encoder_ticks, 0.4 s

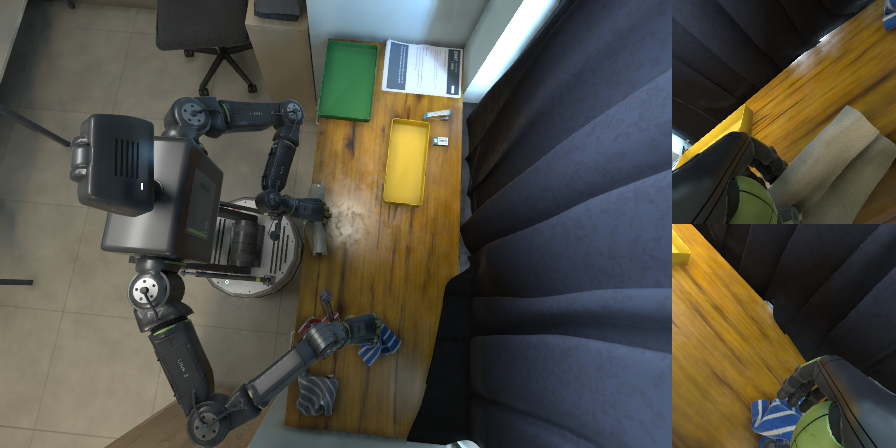R joints 90 61 -93 104 -113 56 -142, 540 -268 897, 0 0 -100, 98 21 0, 44, tips 15 18 124, 21 76 125, 4 76 125, -13 77 121, -28 79 110. L joints 50 28 -88 128 3 -101 89, 384 46 783, 19 1 -98, -98 -1 -19, 20, tips 15 -29 125, 21 -64 125, 4 -64 125, -13 -59 122, -27 -60 109. Torso joints 355. Base. Camera 467 -190 1922, -2 20 -98, 100 8 0
3068,2742,988,3227,767,2682,427,44,15,18,124,21,76,125,4,76,125,-13,77,121,-28,79,110,2621,2366,1043,3506,2083,899,3064,20,15,-29,125,21,-64,125,4,-64,125,-13,-59,122,-27,-60,109,355,0,0,2048

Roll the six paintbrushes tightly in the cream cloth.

3068,2742,988,3227,768,2682,427,44,15,18,124,21,76,125,4,76,125,-13,77,121,-27,78,110,2623,2368,1048,3486,2087,921,3059,18,15,-31,124,21,-63,125,4,-64,125,-13,-60,122,-27,-61,109,355,0,0,2048
